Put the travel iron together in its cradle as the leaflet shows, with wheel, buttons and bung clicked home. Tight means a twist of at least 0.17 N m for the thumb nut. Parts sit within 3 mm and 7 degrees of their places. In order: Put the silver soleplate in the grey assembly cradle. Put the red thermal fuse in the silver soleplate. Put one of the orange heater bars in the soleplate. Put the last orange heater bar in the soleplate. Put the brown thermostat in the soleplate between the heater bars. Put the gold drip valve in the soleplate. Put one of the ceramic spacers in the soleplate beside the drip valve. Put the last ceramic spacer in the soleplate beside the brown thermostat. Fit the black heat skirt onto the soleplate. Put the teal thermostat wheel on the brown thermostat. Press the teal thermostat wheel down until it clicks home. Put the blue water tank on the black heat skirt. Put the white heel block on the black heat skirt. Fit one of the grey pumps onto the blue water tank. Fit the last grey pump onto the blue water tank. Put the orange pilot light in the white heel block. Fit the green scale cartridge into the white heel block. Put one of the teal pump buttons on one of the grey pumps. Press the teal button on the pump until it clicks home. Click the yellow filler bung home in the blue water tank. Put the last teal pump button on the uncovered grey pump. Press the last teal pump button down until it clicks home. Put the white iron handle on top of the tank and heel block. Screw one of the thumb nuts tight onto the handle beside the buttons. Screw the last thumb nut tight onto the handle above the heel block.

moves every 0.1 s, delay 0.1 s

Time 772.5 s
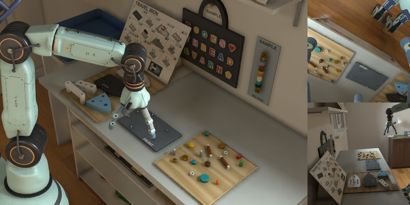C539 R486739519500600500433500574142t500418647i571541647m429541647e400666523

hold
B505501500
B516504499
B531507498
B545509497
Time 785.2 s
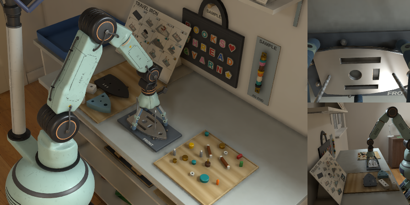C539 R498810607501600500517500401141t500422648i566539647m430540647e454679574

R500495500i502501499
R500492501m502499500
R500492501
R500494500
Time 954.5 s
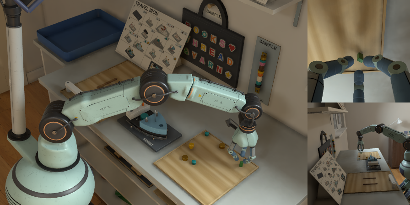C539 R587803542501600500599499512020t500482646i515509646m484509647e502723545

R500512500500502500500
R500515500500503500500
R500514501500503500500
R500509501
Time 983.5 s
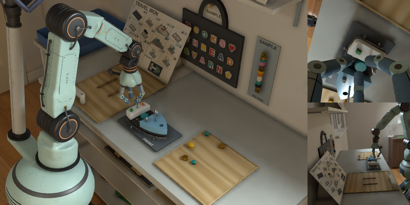C539 R480780608501600501578499563026t500479647i518511646m482511646e430667556

R529482473499499500500
R540497463
R546508457
R548511454500499500500
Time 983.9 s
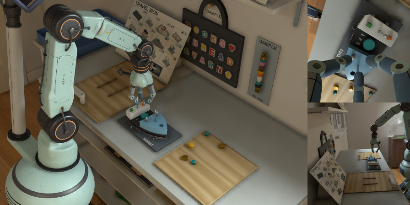C539 R495777593500600501577500563027t500478647i519511646m481511646e432668556

R548512453
R549512452499499499500
R549513452
R548513453
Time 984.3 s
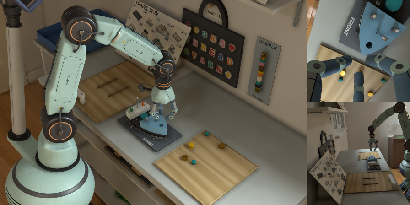C539 R519782569500600501576500564027t500478647i519511646m481511646e445671557

R548513453499499499500
R548514454
R543519459
R536527465
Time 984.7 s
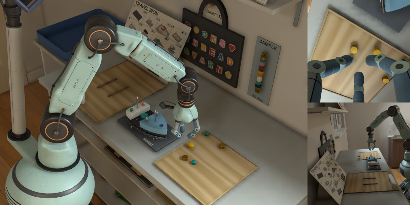C539 R538789551500600501576500565027t500478647i519511646m481511646e462679553

R523537478499499499500
R511544489
R504536496
R501522499
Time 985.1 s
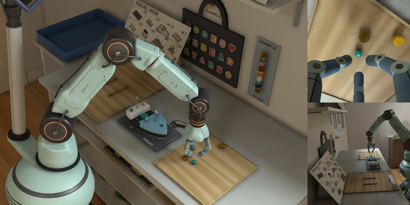C539 R542804546500600500575500566027t500478647i519511646m481511646e474687551

R499510501
hold
hold
hold
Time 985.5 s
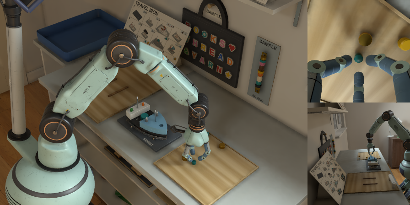C539 R542806546501600500575500566027t500478647i519511646m481511646e475688551

R500506499
R500512499
R500515500
R500513501
